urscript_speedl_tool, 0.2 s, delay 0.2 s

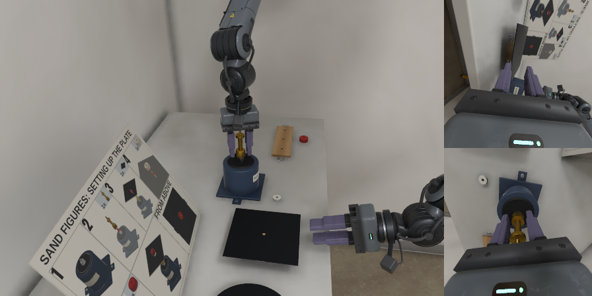R 24 519 856, 0 100 0, -99 0 -13, 35. L 179 579 598, -95 24 21, -24 -97 5, 30. Base. Camera 640, -3 51 86, 100 5 0

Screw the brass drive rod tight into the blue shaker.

speedl(in_tool([0.000, 0.000, 0.000, 0.00, 0.00, 0.00]), a=5) # right
rq_move(254) # right
speedl(in_tool([0.000, 0.000, 0.000, 0.00, 0.00, 0.00]), a=5) # left
rq_move(174) # left
set_base([0.000, 0.000, 0.00])
